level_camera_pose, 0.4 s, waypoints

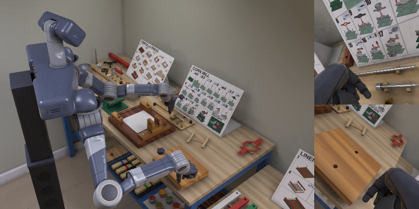R 122 1061 1019, -13 99 5, 63 5 78, 6, tips 15 32 124, 15 63 126, 6 43 75, -10 40 66, -22 39 60. L 98 1094 1615, 0 100 0, -35 0 -94, 5, tips 15 -33 124, 15 -61 125, 7 -44 74, -10 -40 66, -22 -39 59. Base. Camera 1172, 1 54 84, 100 -1 0
R531765505487599505563505578006t500500500i500500500m500500500r500500500l500500500 L525774654500600500465500406005t500500500i500500500m500500500r500500500l500500500 B500500500

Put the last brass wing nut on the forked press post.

Rr500500501 L524784654500600500468500405004
